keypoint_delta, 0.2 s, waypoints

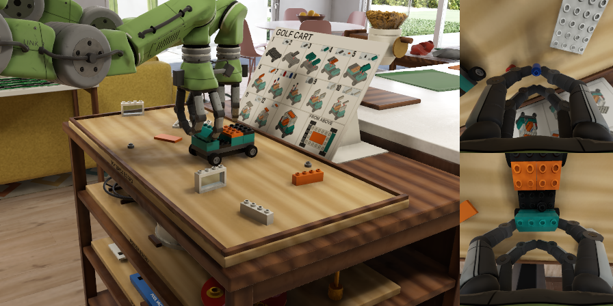R -67 315 1027, 0 100 0, 59 0 -81, 56, tips 19 -35 146, 18 37 146, -18 5 139, -18 -5 139. L -2 342 1244, 0 100 0, -5 0 100, 9, tips 18 12 145, 18 -13 146, -18 -4 146, -18 6 145. Base. Camera 404, 0 34 94, 100 -1 0

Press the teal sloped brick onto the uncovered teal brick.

R502502500509500487491500511t500536487i504449479m500484490r500517490 L500500500501500491500500509t500473484i500539474m500539468r500462471 B500500500
